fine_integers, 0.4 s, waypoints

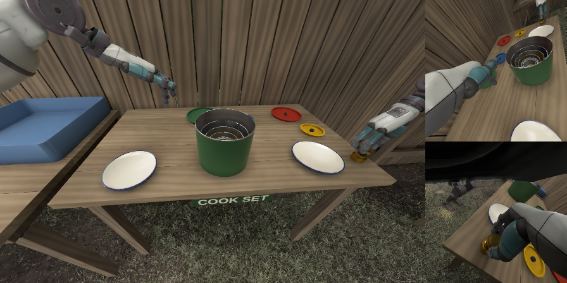R 639 -634 70, 0 3 -100, -10 99 3, 37, tips 21 23 153, 34 80 155, 8 81 155. L 723 176 239, 0 1 -100, -64 76 0, 0, tips 73 -128 91, 30 -112 155, 6 -160 147. Base. Head -4 39. Camera 264 -6 437, 77 -5 -63, -7 -100 0
63880,-63357,6994,-1641,31362,462,3704,2140,2304,15348,3397,8009,15473,839,8089,15450,72272,17551,23945,-10767,29457,84,0,7322,-12805,9108,2984,-11246,15487,567,-15993,14713,0,0,0,-661,6840

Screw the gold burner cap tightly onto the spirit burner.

63807,-63354,6210,-6173,30898,379,2224,2342,4946,14822,3255,6753,15092,808,6911,15016,72250,17540,23962,-10766,29461,75,0,7291,-12825,9099,2980,-11267,15485,561,-15996,14707,-4,-3,0,-665,6840
